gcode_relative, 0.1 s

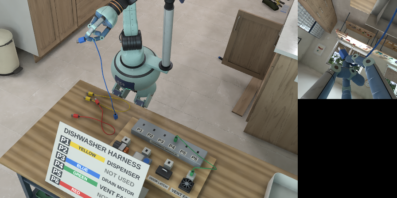R 520 96 555, 86 -24 -45, 26 97 -2, 12, tips 0 28 101, 8 -1 142, -5 -1 141. Base. Camera 1374 736 1333, -64 -26 -72, -46 88 9

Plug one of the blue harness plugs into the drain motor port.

G91 G1 X0.0 Y0.0 Z0.0 A0.0 B0.0 C0.0 S20.6
